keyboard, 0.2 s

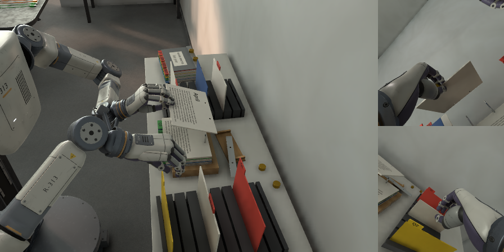R -41 586 529, 37 93 4, 91 -37 19, 10, tips 15 35 124, 21 59 126, 4 59 125, -12 60 122, -28 61 109. L -59 617 823, 97 19 12, -21 96 17, 0, tips 16 -41 124, 22 -55 125, 5 -53 125, -12 -51 121, -27 -54 109. Base. Camera 818, 0 65 76, 100 0 0

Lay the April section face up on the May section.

R> a12 f12 s33 j7 L> a7 f17 s10 l3
